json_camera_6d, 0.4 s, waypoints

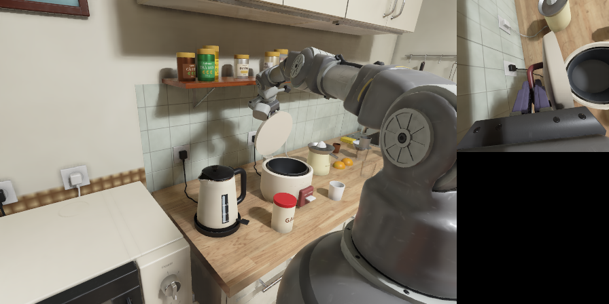R 186 -160 1093, 18 52 83, 51 67 -53, 12. Camera 1505, 2 -93 -37
{"arm": {"position": [0.186, -0.160, 1.093], "rotation": [0.839, -0.524, 0.146, 0.514, 0.674, -0.531], "gripper": 0.012}}

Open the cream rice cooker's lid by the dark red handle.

{"arm": {"position": [0.184, -0.159, 1.096], "rotation": [0.835, -0.527, 0.157, 0.524, 0.675, -0.519], "gripper": 0.027}}
